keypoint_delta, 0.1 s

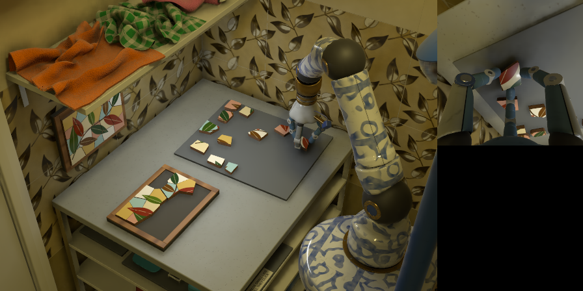R 243 1174 1403, 0 100 0, -99 0 -10, 39, tips 0 -28 147, 23 14 146, -23 14 146. Base. Camera 1206, -1 65 76, 100 1 0

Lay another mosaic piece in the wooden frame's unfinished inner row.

R496489497486500500515499501t500507498i495497498m508494497 B500500500
